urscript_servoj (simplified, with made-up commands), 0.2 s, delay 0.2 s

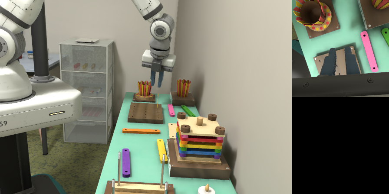R joints -64 29 113 32 40 -89, 214 480 785, -28 20 -94, 78 62 -10, 15. Torso joints 357. Camera 932 -148 1040, -74 60 -31, 61 79 5
servoj([-1.1088, 0.5010, 1.9646, 0.5569, 0.6975, -1.5511])
rq_move(219)
set_torso([0.357])

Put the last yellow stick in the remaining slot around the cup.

servoj([-0.9986, 0.5483, 1.9889, 0.7157, 0.6934, -2.0421])
